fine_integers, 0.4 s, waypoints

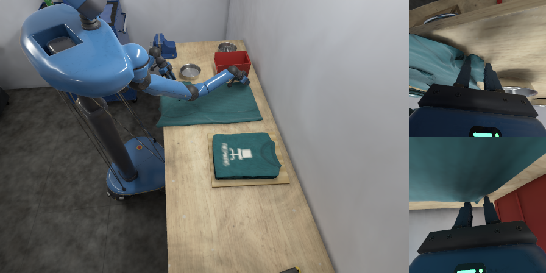R 826 -317 900, 71 -7 -70, 9 100 0, 28. L 439 33 903, 24 -41 -88, 85 52 0, 31. Base. Camera -282 -1025 1991, 41 41 -81, 73 -68 3
82569,-31710,90050,1094,23512,-477,2844,43887,3333,90261,13190,23494,-3363,3124,0,0,0

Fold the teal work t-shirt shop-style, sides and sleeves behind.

82592,-31722,89712,1102,23567,-457,2043,43945,3314,90209,13175,23487,-3378,2225,14,12,2
